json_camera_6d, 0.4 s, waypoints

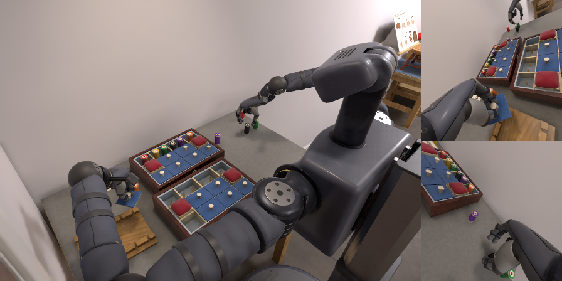R 162 -82 1220, -1 80 59, -88 -28 37, 37, tips 15 21 124, 23 74 125, 6 73 125, -10 40 66, -22 39 60. L -255 166 832, 5 77 64, -8 64 -76, 3, tips 15 -37 124, 24 -58 126, 7 -53 124, -10 -41 57, -21 -41 52. Base. Camera 776, 0 -80 -60
{"right": {"position": [0.162, -0.082, 1.220], "rotation": [-0.468, 0.522, -0.714, -0.884, -0.285, 0.371], "gripper": 0.037, "thumb": [0.015, 0.021, 0.124], "index": [0.023, 0.074, 0.125], "middle": [0.006, 0.073, 0.125], "ring": [-0.010, 0.040, 0.066], "little": [-0.022, 0.039, 0.060]}, "left": {"position": [-0.255, 0.166, 0.832], "rotation": [0.996, 0.011, -0.092, -0.078, 0.642, -0.762], "gripper": 0.003, "thumb": [0.015, -0.037, 0.124], "index": [0.024, -0.058, 0.126], "middle": [0.007, -0.053, 0.124], "ring": [-0.010, -0.041, 0.057], "little": [-0.021, -0.041, 0.052]}, "base": [0.000, 0.000, 0.000]}

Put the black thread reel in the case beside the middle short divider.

{"right": {"position": [0.175, -0.105, 1.269], "rotation": [-0.595, 0.483, -0.643, -0.804, -0.363, 0.472], "gripper": 0.038, "thumb": [0.015, 0.021, 0.124], "index": [0.023, 0.074, 0.125], "middle": [0.006, 0.073, 0.125], "ring": [-0.010, 0.040, 0.066], "little": [-0.021, 0.039, 0.060]}, "left": {"position": [-0.154, 0.174, 0.814], "rotation": [0.897, 0.202, -0.393, -0.431, 0.598, -0.676], "gripper": 0.000, "thumb": [0.017, -0.048, 0.121], "index": [0.022, -0.050, 0.123], "middle": [0.006, -0.051, 0.123], "ring": [-0.010, -0.042, 0.056], "little": [-0.021, -0.042, 0.051]}, "base": [0.000, 0.000, 0.000]}
